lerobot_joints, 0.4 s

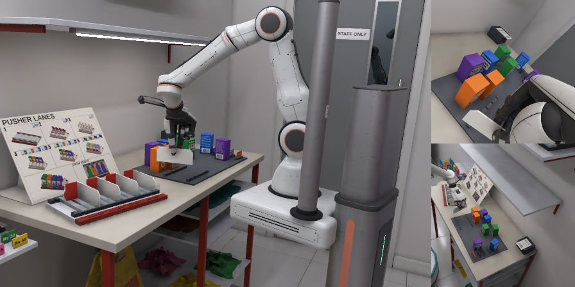R joints -17 12 115 -64 66 90, 580 26 131, 0 -1 -100, 45 -89 1, 0, tips 22 55 176, 34 75 178, 9 74 178, -14 58 81, -31 59 73. Torso joints 541. Base. Camera -508 1142 513, 61 -76 -22, -78 -63 5
{"j1.pos": -17.4, "j2.pos": 11.9, "j3.pos": 115.4, "j4.pos": -64.4, "j5.pos": 65.9, "j6.pos": 90.4, "grip.pos": 0, "thumb_x.pos": 21.7, "thumb_y.pos": 55.3, "thumb_z.pos": 175.9, "index_x.pos": 33.7, "index_y.pos": 74.6, "index_z.pos": 177.8, "middle_x.pos": 8.6, "middle_y.pos": 74.1, "middle_z.pos": 177.7, "ring_x.pos": -14.2, "ring_y.pos": 58.1, "ring_z.pos": 81.0, "little_x.pos": -30.5, "little_y.pos": 58.6, "little_z.pos": 73.5, "t1.pos": 540.7, "forward.pos": 0.0, "left.pos": 0.0, "turn_left.pos": 0.0}

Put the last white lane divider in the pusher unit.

{"j1.pos": -24.6, "j2.pos": 4.1, "j3.pos": 119.0, "j4.pos": -60.3, "j5.pos": 49.2, "j6.pos": 70.5, "grip.pos": 0, "thumb_x.pos": 22.7, "thumb_y.pos": 72.3, "thumb_z.pos": 169.9, "index_x.pos": 31.5, "index_y.pos": 65.7, "index_z.pos": 174.0, "middle_x.pos": 7.8, "middle_y.pos": 64.6, "middle_z.pos": 172.9, "ring_x.pos": -14.1, "ring_y.pos": 60.1, "ring_z.pos": 79.3, "little_x.pos": -30.2, "little_y.pos": 59.0, "little_z.pos": 72.9, "t1.pos": 540.7, "forward.pos": 0.1, "left.pos": 0.0, "turn_left.pos": 0.0}
